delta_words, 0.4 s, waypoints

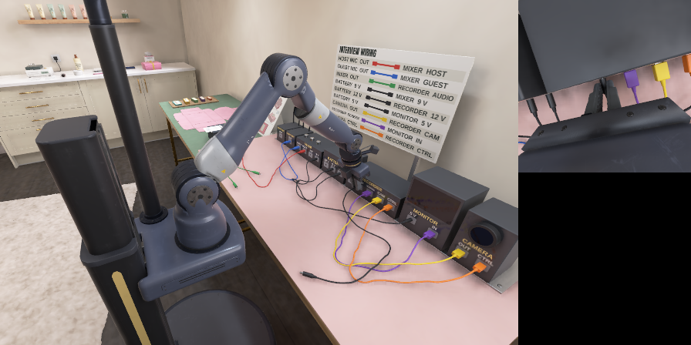R 365 551 833, 34 92 17, 46 0 -89, 11. Base. Camera 1429, -1 51 86, 100 1 0

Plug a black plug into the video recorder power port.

R left 2 tipaway 0 open 15 B500500500
